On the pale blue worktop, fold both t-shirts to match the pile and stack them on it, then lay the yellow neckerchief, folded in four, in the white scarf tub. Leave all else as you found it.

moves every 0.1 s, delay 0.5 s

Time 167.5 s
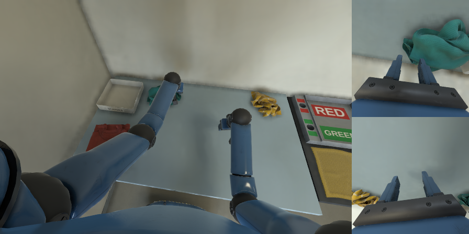C557 R570689354505594534400506498057e560652257 L503684415507586550401500514042e473628310 E508556

hold
hold
hold
L499500500500500500492
L498500500500500500484
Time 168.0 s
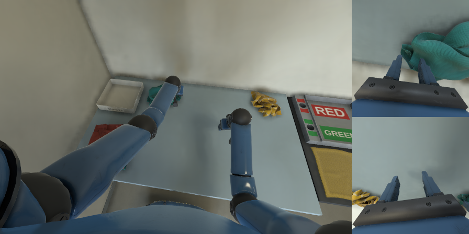C557 R570689354505594534400506498057e560652257 L503692418507587549401500515042e474621315 E508556

L498500500
L498500500500500500475
hold
L499500500500500500492
L498500500
L498499500500500500492
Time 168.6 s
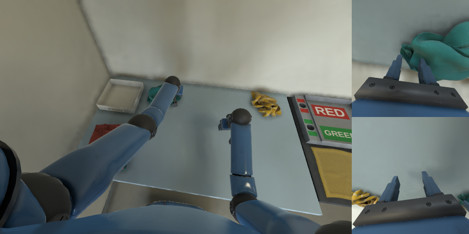C557 R570689354505594534400506498057e560652257 L503692418507587549401500515038e474621315 E508556

L498500500
hold
hold
L500499500
hold
